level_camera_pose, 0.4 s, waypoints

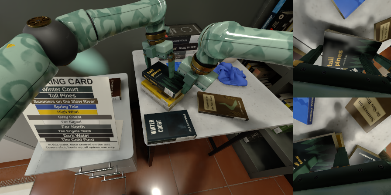R 148 346 310, -12 99 12, 70 17 -69, 0. L 55 329 404, 17 97 -17, 70 -24 -68, 110. Base. Head 9 52. Camera 1188, 0 78 62, 100 0 0
R537587328488599512570517431000 L514582351517597483570476432110 B500500500 E500500

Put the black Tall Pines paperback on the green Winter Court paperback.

R540576330484598510586519452000 L516572345524596487584473454110
